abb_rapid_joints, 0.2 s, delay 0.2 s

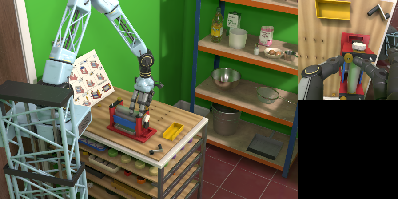R joints 7 33 -32 125 33 31 131, 490 -296 191, -1 0 -100, -97 26 1, 20, tips 0 -22 175, 30 101 174, 0 21 178, -30 95 176. Torso joints 684. Base. Camera -1331 -820 1347, 83 23 -51, 27 -96 0
MoveAbsJ [7.5,32.9,-32.1,124.6,33.3,31.3,130.5], vmax, fine, tool0;
g_MoveTo 19.6;
Set_thumb [0.0,-21.7,175.3];
Set_index [30.3,101.3,173.8];
Set_middle [0.0,21.3,177.8];
Set_ring [-30.3,95.1,176.0];
Set_torso [684.0];
Set_base [0.0,0.0,0.0];

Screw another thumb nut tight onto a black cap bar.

MoveAbsJ [18.4,30.2,-19.3,124.6,21.0,28.4,90.4], vmax, fine, tool0;
g_MoveTo 28.7;
Set_thumb [0.0,-27.1,175.4];
Set_index [30.3,111.3,167.9];
Set_middle [0.0,25.3,177.8];
Set_ring [-30.3,107.1,170.0];
Set_base [-0.1,0.0,0.0];
